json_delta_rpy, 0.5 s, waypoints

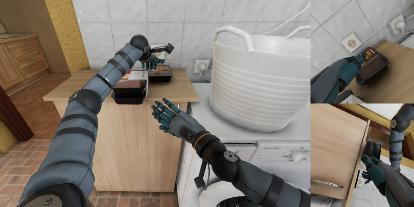R 452 274 -7, 82 53 -23, -49 85 21, 29, tips 55 104 74, 27 143 97, 5 153 102, -18 145 97, -40 123 85. L 554 531 58, 24 12 -96, -74 -62 -26, 0, tips 64 -96 80, 23 -80 105, 5 -85 111, -13 -78 106, -32 -68 91. Camera 118 68 304, 58 60 -55, 72 -70 0

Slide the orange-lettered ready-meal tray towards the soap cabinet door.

{"right": {"position": {"x": 36.5, "y": -49.7, "z": -17.6}, "rotation": {"roll": -0.1, "pitch": 0.0, "yaw": 0.3}, "index": {"index_x": 0.1, "index_y": 0.0, "index_z": 0.0}, "ring": {"ring_x": 0.1, "ring_y": -0.2, "ring_z": 0.4}, "little": {"little_x": -0.1, "little_y": 0.0, "little_z": 0.0}}, "left": {"position": {"x": 43.9, "y": -32.6, "z": -2.4}, "rotation": {"roll": -0.8, "pitch": 6.2, "yaw": 9.2}, "thumb": {"thumb_x": 0.4, "thumb_y": 0.0, "thumb_z": -0.5}, "index": {"index_x": 0.0, "index_y": 0.4, "index_z": 0.0}, "middle": {"middle_x": 0.0, "middle_y": 0.1, "middle_z": 0.0}, "ring": {"ring_x": 0.0, "ring_y": 0.1, "ring_z": -0.1}, "little": {"little_x": 0.6, "little_y": 0.1, "little_z": 0.0}}}
